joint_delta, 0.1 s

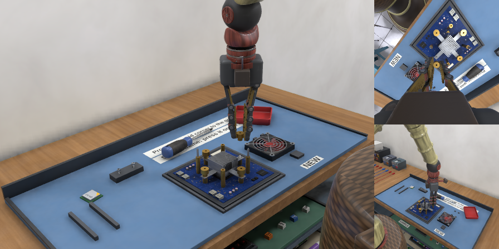R joints -9 7 39 104 0 29 -141, 488 73 114, 1 0 -100, 50 87 0, 16. Torso joints 253. Camera -304 622 596, 80 -41 -43, -48 -88 -4

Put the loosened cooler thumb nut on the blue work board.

R518518486473505525728492
